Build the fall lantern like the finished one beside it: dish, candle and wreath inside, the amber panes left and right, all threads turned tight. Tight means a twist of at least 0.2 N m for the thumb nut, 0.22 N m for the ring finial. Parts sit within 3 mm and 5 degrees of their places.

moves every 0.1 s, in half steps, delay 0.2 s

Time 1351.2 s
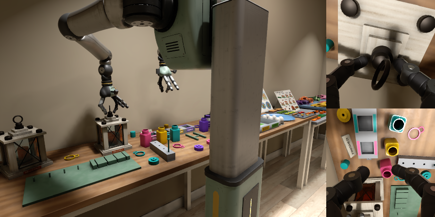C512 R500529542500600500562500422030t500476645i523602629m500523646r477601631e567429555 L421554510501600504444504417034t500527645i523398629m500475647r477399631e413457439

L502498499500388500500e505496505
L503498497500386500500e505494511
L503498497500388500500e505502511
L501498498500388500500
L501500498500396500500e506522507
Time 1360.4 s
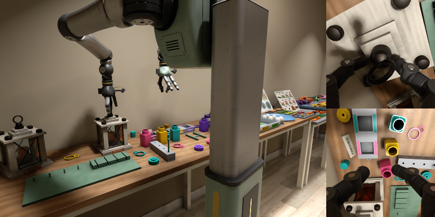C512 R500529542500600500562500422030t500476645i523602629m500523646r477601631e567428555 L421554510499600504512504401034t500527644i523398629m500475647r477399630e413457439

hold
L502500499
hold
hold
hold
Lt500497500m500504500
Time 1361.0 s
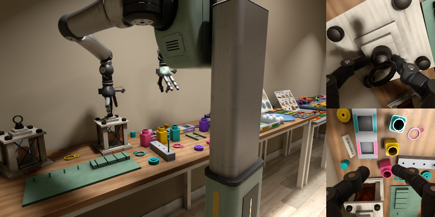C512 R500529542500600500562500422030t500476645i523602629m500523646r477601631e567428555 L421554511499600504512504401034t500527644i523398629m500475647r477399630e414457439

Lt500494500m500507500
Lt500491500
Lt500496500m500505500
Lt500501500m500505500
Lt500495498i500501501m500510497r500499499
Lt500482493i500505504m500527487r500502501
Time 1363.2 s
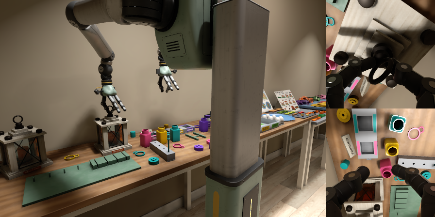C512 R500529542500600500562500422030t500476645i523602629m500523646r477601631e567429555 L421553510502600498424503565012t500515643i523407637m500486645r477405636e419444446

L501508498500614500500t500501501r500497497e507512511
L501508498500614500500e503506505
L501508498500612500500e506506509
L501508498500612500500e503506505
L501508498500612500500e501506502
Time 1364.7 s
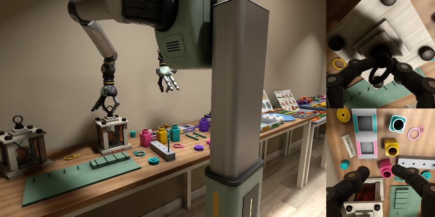C512 R500529542500600500562500422030t500476645i523602629m500523646r477601631e567429555 L421553510496600501599504488012t500516643i523405636m500486645r477406637e420439447

L501508498500508500500i500499500m500499500r500499500
L501508498500500500500t500501500i500501501r500501501
L501506498500460500500t500502500m500499500
L501506498500414500500m500499500
L499506498500390500500t500505500m500497500
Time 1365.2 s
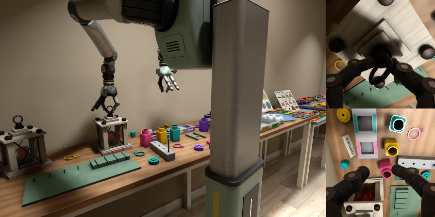C512 R500529542500600500562500422030t500476645i523602629m500523646r477601631e567429555 L421553510496600501599504488013t500516643i523404635m500485645r477405636e420440447

L499506498500388500500t500509501i500498498m500492501r500497498
L501506498500388500500t500511502i500495496m500489502r500495496
L501504496500388500500t500511502m500489503r500494495
L501498496500388500500t500504502i500496497m500494502
L501496496500388500500t500501501i500496496m500499501r500496496
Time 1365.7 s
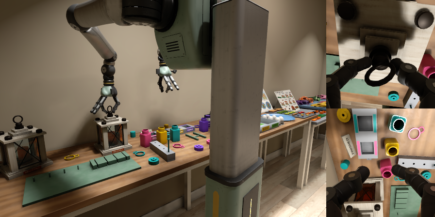C512 R500529542500600500562500422030t500476645i523602629m500523646r477601631e567429555 L421554511497600498564503577030t500525644i523404635m500477645r477404635e418449446

L501498496500388500500i500496497m500502500r500496496
L501500496500388500500e499512502
L501500498500388500500t500499500r500497498e501500504
L500498500500388500500e502504499
L501498498500390500500r500496496e498508499
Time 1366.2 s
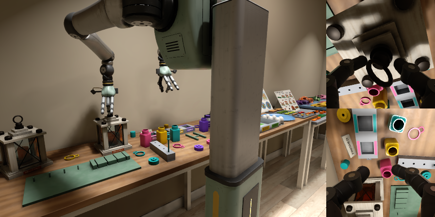C512 R500529542500600500562500422030t500476645i523602629m500523646r477601631e567429555 L421554510501600498465502594035t500527645i523398630m500474647r477402633e417454444

L501498496500390500500r500497497e495508497
L501500496500388500500
L501500496500388500500e495510497
L501498496500388500500
L501496498500388500500e497502497
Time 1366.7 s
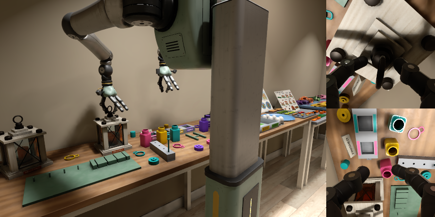C512 R500529542500600500562500422030t500476645i523602629m500523646r477601631e567429555 L421554510503600500402503517034t500527645i523398629m500475647r477398629e415456441

L501500496500388500500
L501498498500388500500e499506496
L501500496500386500500e499506498
L499498498500390500500e502500499
L501498498500388500500e502504501
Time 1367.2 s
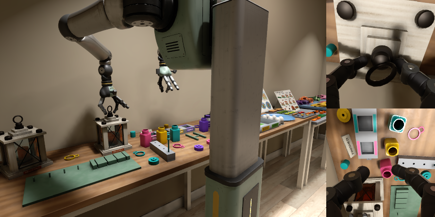C512 R500529542500600500562500422030t500476645i523602629m500523646r477601631e567429555 L421554510502600503435504424034t500527645i523398629m500475647r477398629e413457439

L501498498500388500500e503500505
L503500497500386500500e505498505
L503498497500388500500e506496509
L501498498500388500500
L499498498500396500500e506516507
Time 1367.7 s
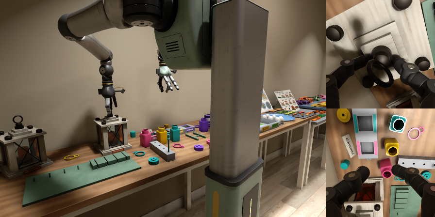C512 R500529542500600500562500422030t500476645i523602629m500523646r477601631e567429555 L421554510499600504533504406034t500527645i523398629m500475647r477398629e414457439

L501500496500436500500
L501498498500476500500
hold
hold
Lt500498500m500502500
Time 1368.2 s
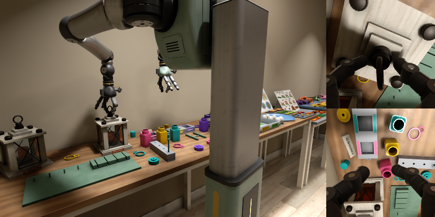C512 R500529542500600500562500422030t500476645i523602629m500523646r477601631e567429555 L421554510497600503581504442034t500527645i523398629m500475647r477398629e414459440

Lt500494500m500506500
L501498498t500491500m500509500
Lt500495500m500505500
Lt500495500m500506500
Lt500495498m500509497
Lt500484493i500505504m500525488r500505504
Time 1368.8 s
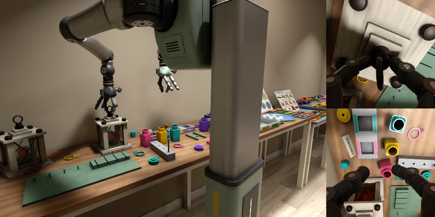C512 R500529542500600500562500422030t500476645i523602629m500523646r477601631e567429555 L421554510497600503581504441021t500520645i523398629m500482647r477398629e414459440

Lt500474487i500506505m500537478r500506505
L501498498501508502500i500506505r500506505
L501496498502548501500t500475488i500506505m500537479r500506505
L501496496502594499500t500475488i500506505m500538478r500506505
L499496496500614500500t500474487i500507505m500539477r500507505e502474506
L499496498500618500500i500507504r500507504
L499496498500618500500i500504503m500538477r500507504
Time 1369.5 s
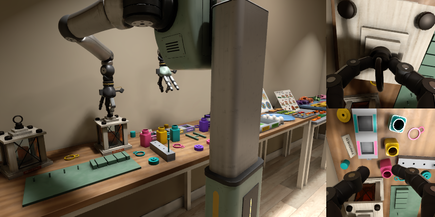C512 R500529542500600500562500422030t500476645i523602629m500523646r477601631e567429555 L421555510498600504546505411018t500518644i523406637m500483646r477406637e414456439

L499494498500620500500i500505503r500507504e507470513
L499496498500622500500i500506503m500538478r500507504
L499496498500620500500t500475488i500502501r500507504
L500494500502620499500i500502501e518468522
L500494500502620499500i500503502r500504502
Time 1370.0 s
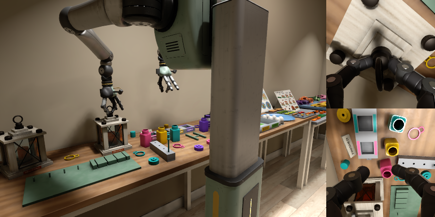C512 R500529542500600500562500422030t500476645i523602629m500523646r477601631e567429555 L421555510502600503441504420017t500518644i523416643m500483646r477417643e415448442

L500496500501620502500
L500496500501620502500
L500494500500618500500i500500499
L502496499500616500500e523484525
L502496499500616500500i500500499r500501500e512500515
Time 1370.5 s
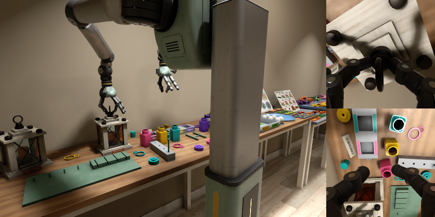C512 R500529542500600500562500422030t500476645i523602629m500523646r477601631e567429555 L420555510503600500402503517018t500518644i523419644m500483646r477421645e420440447

L502494499500614500500i500503501m500538478e504516509
L502496499502612499500e504512507
L502496499502614499500e503506505
L504494499500614500500e501512504
L504496499501618502500e498514501
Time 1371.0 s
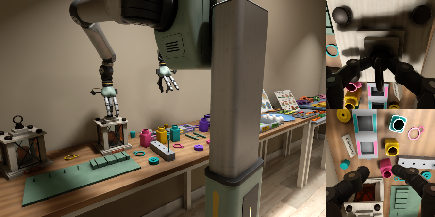C512 R500529542500600500562500422030t500476645i523602629m500523646r477601631e567429555 L420555510501600498467503594018t500518644i523421644m500483646r477423645e422441449

L503496497500622500500e501506502
L503494497500622500500t500476489m500537479e500500500
L503496497500618500500e500500500
L503496497500618500500e502494501
L503496495500622500500
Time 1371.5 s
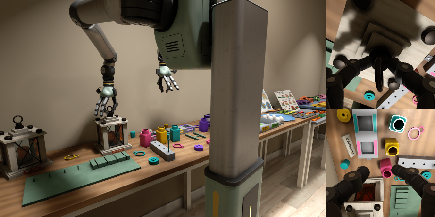C512 R500529542500600500562500422030t500476645i523602629m500523646r477601631e567429555 L421555510497600498562503579018t500518644i523422645m500483646r477423645e421442448

L501496496500620500500
L501494496500586500500
L501494498500536500500
hold
Lt500477489m500536479
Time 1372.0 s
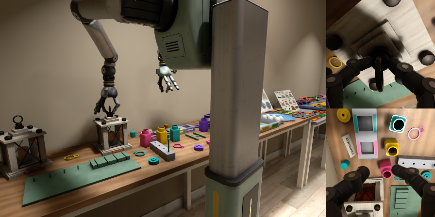C512 R500529542500600500562500422030t500476645i523602629m500523646r477601631e567429555 L421555510496600501599504487018t500518644i523422645m500483646r477423645e423437449

hold
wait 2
L501492496
hold
hold
L501492496502504499500t500484494m500525489
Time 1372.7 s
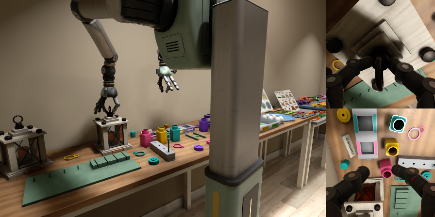C512 R500529542500600500562500422030t500476645i523602629m500523646r477601631e567429555 L421555510496600501599504487018t500518644i523422645m500483646r477423645e423437449

L501492496502506499500t500496499m500506498
L501492498500508500500t500501500m500499500
L501494498500500500500
L501496498500456500500t500500499e494524500
L501498498500408500500t500501499m500500499e483544492
L499502496500386500500t500504500m500497500
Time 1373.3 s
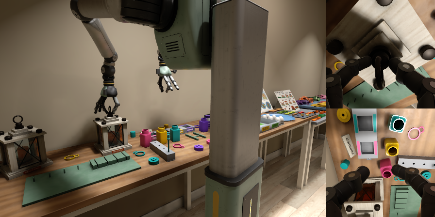C512 R500529542500600500562500422030t500476645i523602629m500523646r477601631e567429555 L421554510496600502599504488022t500520645i523422645m500481647r477423645e422437448

L499502496500382500500t500506500i500490495m500494499r500490495
L501500496500382500500t500505501i500484491m500494500r500484491
L501498498500382500500i500484490m500496500r500481489
L501498498500380500500t500502500i500485490m500499500r500485490
L501498498500382500500t500502500i500490493r500490492e498524501
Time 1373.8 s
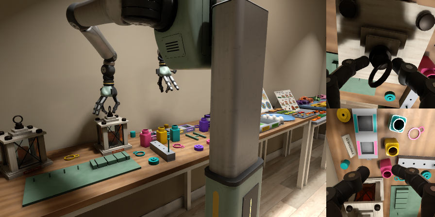C512 R500529542500600500562500422030t500476645i523602629m500523646r477601631e567429555 L421554510497600498559503581032t500525645i523411639m500475646r477412640e418448446

L501500496500380500500i500493494r500495495
L499498498500380500500
L499500496500380500500r500498498
L501498496500382500500i500496496e496522493
L501498496500382500500i500496496e497512495
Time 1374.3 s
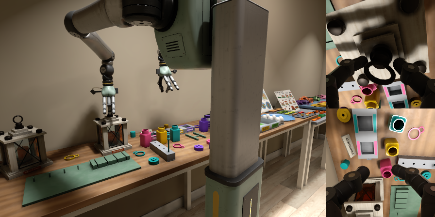C512 R500529542500600500562500422030t500476645i523602629m500523646r477601631e567429555 L421554511501600498454502589034t500527645i523401632m500475646r477403634e416455443

L501498498500386500500i500496496e498508499
L501498498500386500500
L501498498500384500500
L501498496500382500500e496514493
L501498496500384500500e497506497
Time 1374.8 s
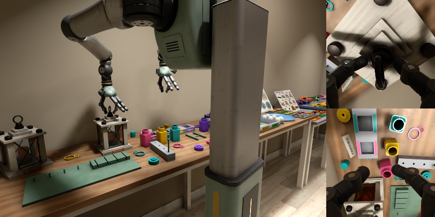C512 R500529542500600500562500422030t500476645i523602629m500523646r477601631e567429555 L421554510503600501400503501034t500527645i523402633m500475646r477404635e414460440

L501498498500386500500i500496496
L503500497500382500500e500520492
L501498498502384499500
L501498498500386500500e502506499
L501500498500386500500i500496496e503502505
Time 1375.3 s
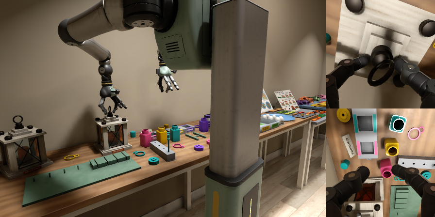C512 R500529542500600500562500422030t500476645i523602629m500523646r477601631e567429555 L421554510501600504453504412034t500527645i523402633m500475646r477404635e413463437

L502496499500386500500e505492511
L503496497500386500500e505490513
L503498497500384500500e506498509
L501500496500412500500
L501498498500456500500i500496496
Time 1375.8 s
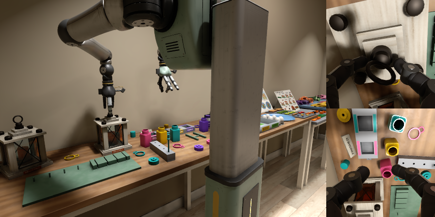C512 R500529542500600500562500422030t500476645i523602629m500523646r477601631e567429555 L421554510498600504554504416034t500527645i523403634m500475646r477404635e413462438

hold
hold
hold
hold
Li500496497
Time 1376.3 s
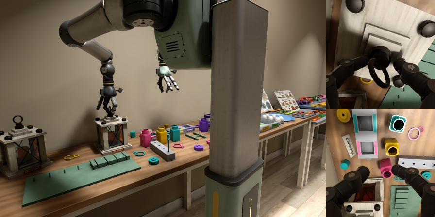C512 R500529542500600500562500422030t500476645i523602629m500523646r477601631e567429555 L421554510497600503577504436034t500527645i523403634m500475646r477404635e414463439

L499500496
L499502496
Li500496496
hold
Li500496497
Lt500499500m500501500r500493494
Lt500495500m500505500
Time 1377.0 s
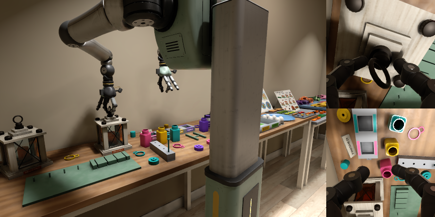C512 R500529542500600500562500422030t500476645i523602629m500523646r477601631e567429555 L421555510497600503577504436034t500527645i523401632m500475646r477404635e414463438

Lt500492500m500508500
hold
Lt500492498i500502502m500512497r500499499
Lt500481492i500506505m500527487r500502502
Lt500471485m500541474r500505504
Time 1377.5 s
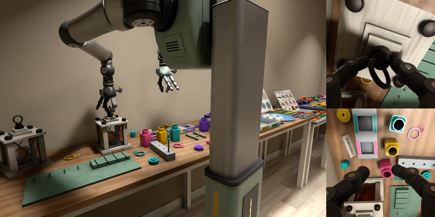C512 R500529542500600500562500422030t500476645i523602629m500523646r477601631e567429555 L421555510497600503576504436022t500521645i523397629m500481647r477399631e414463438

Lt500470484i500506505m500543472r500507505
L501496498500508500500t500470484i500506505r500507506e503490503
L501498498500548500500i500506505r500507505e502478508
L501498498502590499500i500507505r500507504
L501498498502612499500i500506504r500507504
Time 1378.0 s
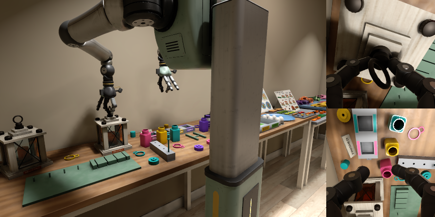C512 R500529542500600500562500422030t500476645i523602629m500523646r477601631e567429555 L421554510497600503572504431017t500519644i523405635m500484645r477407637e414461439

L501500498500616500500r500506504e504476507
L499502498500616500500t500472485i500504502m500540474r500507504
L499508496500618500500t500479490i500504502m500533481
L499508496500616500500t500483493m500528485r500501500e510478514
L499508496498616501500t500487495i500503501m500523489r500500499e512472522
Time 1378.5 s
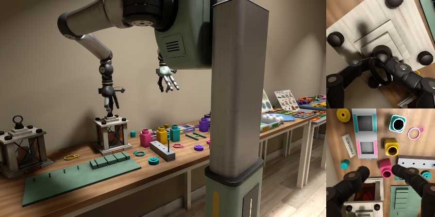C512 R500529542500600500562500422030t500476645i523602629m500523646r477601631e567429555 L421554510500600505488505401010t500515642i523412640m500487644r477415642e413455439

L499508498499616502500t500491497m500517492r500498498e517474525
L499508498501618502500t500495499i500499499m500512496r500496498e516476523
L498508499500616500500t500499500i500495497m500505498r500494497e519478524
L498508499500616500500t500501501i500492496m500502500r500492496e524476529
L500508500500618500500i500492495r500492495e524476527
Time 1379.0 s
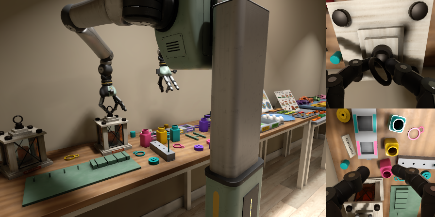C512 R500529542500600500562500422030t500476645i523602629m500523646r477601631e567429555 L421553510503600502403503474011t500515643i523416642m500487644r477416642e417446443

L500508500500618500500i500493496e521490525
L500508500500618500500i500496497r500495496e510512516
L502508499501610502500e504518509
L501508498501568502500i500498498m500504499e504518509
hold
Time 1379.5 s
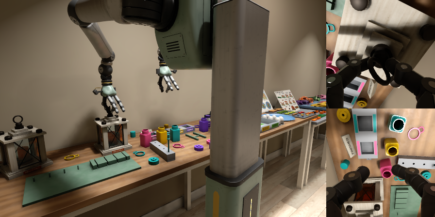C512 R500529542500600500562500422030t500476645i523602629m500523646r477601631e567429555 L420554510502600498432503573013t500515643i523406636m500485645r477406636e420443447

L501508498500504500500
hold
Lm500503499r500499500
L501508498502502501500m500501500r500499500
L501508498505506503500m500499500r500501500e492514492
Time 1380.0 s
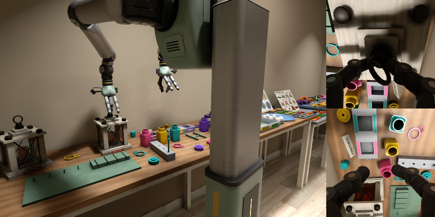C512 R500529542500600500562500422030t500476645i523602629m500523646r477601631e567429555 L421554510501600498449502586013t500516643i523404634m500485645r477405635e420443447

L501506498505506503500t500501500r500501500e492516492
Lt500502500m500499500r500501500
L501496498500476500500m500499501
L501486498500446500500t500505500m500497501
L501478498500438500500t500508501i500498499m500493501r500497498
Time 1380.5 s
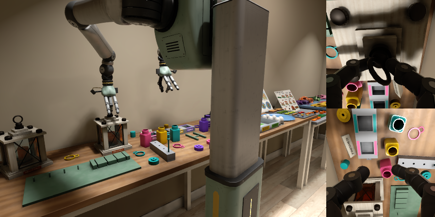C512 R500529542500600500562500422030t500476645i523602629m500523646r477601631e567429555 L420553510500600501446499584015t500517643i523404634m500484644r477405635e418444445

L503476495500446500500t500508501i500496497m500493501r500495496
L503482495500468500500i500496496r500494496
L501494496500488500500t500504501i500497497m500497501r500495496
Lt500503501i500496496m500498501
Li500496496r500499499
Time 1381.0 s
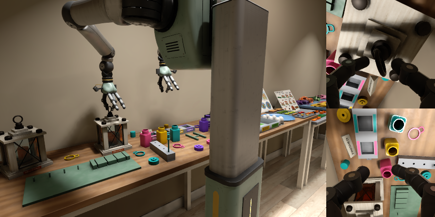C512 R500529542500600500562500422030t500476645i523602629m500523646r477601631e567429555 L421549510500600501419499558030t500525644i523402633m500477646r477398630e416445443

Lr500497497
hold
L501498496500510500500t500497500i500495496m500503500r500497497
L501498496500528500500t500494500m500507500
L501498496500554500500t500491500m500505500
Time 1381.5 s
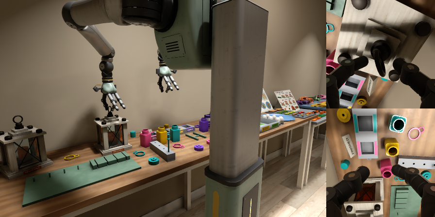C512 R500529542500600500562500422030t500476645i523602629m500523646r477601631e567429555 L421549510500600500420500560033t500526645i523402633m500476647r477400632e416445443

L501498496501580502500t500496500m500505500
L501498498502598499500t500496500m500505500
L501498498500606500500t500500501m500502500e508488508
L501498498500606500500t500492497i500501500m500512495r500498498
L501498498500606500500t500482493i500503503m500527487r500501501e503500505
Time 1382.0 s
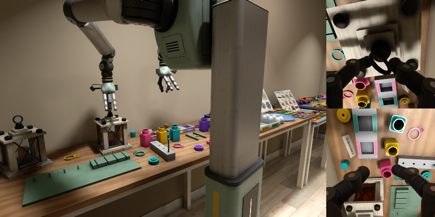C512 R500529542500600500562500422030t500476645i523602629m500523646r477601631e567429555 L421549510499600501483499599020t500520645i523398630m500482647r477401632e418441444

L501498498500596500500t500478490i500506505m500532483r500504503
L501500496500572500500t500485494i500507506m500518492r500507505e501506502
L501496498502554499500t500491497i500507506m500507498r500507505
L501494496500538500500t500494498i500506505m500505499r500507505
L501496496500524500500t500495499m500504500r500507504
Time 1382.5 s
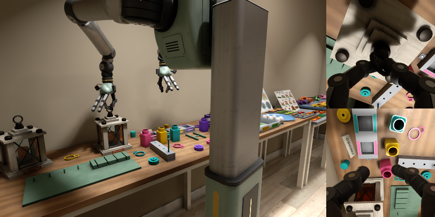C512 R500529542501600500562500422030t500476645i523602629m500523646r477601631e567429555 L421550510500600501556499583000t500511642i523406637m500497641r477407637e418440444

Lt500495499i500503502m500503500r500506504
Lt500498500m500500501r500505503
Lt500499500i500499499m500497501r500504502
L501498496500502500500t500501500i500496497m500496501r500501500
Lt500501500i500494496m500495502r500498498
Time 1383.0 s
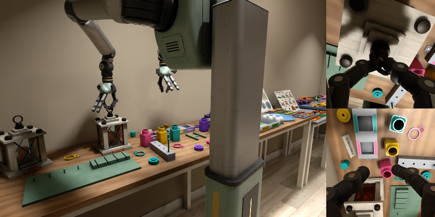C512 R500529542500600500562500422030t500476645i523602629m500523646r477601631e567429555 L421549510500600501564499577000t500512644i523413642m500495643r477415642e419439444

Lt500502500i500492494m500495502r500495497
L501498496500506500500i500491493m500494502r500493495
L501498496500514500500t500502501i500492494m500494502r500492495
L501498496500518500500i500492494r500492495e498510501
L501498496500520500500i500492494r500493496e496518499
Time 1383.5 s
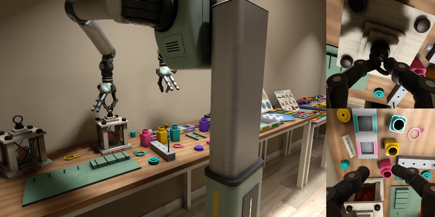C512 R500529542500600500562500422030t500476645i523602629m500523646r477601631e567429555 L421549510500600501567500574003t500513644i523408638m500493644r477410638e419439445

L501500496500522500500m500495502r500495496
L501498496500522500500i500497497
L501498496500518500500i500498498r500497497
hold
Li500497497r500494495
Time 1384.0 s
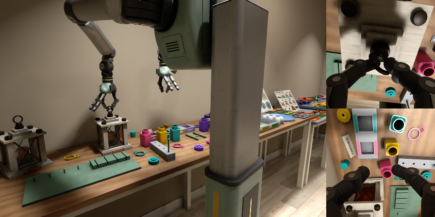C512 R500529542500600500562500422030t500476645i523602629m500523646r477601631e567429555 L421549510499600501579500561004t500514644i523402634m500492645r477405636e418440444

hold
hold
L501498496500512500500
L501498496500522500500
L501498496500526500500i500495496m500495502r500497497
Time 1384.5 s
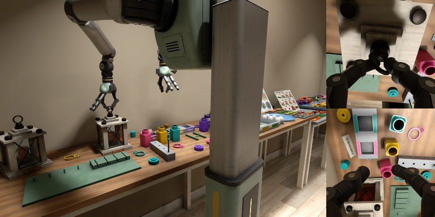C512 R500529542500600500562500422030t500476645i523602629m500523646r477601631e567429555 L421549510499600501581500558004t500514644i523404635m500492645r477402633e418440444

L501500496500524500500e498510501
L501500496500516500500
hold
hold
hold
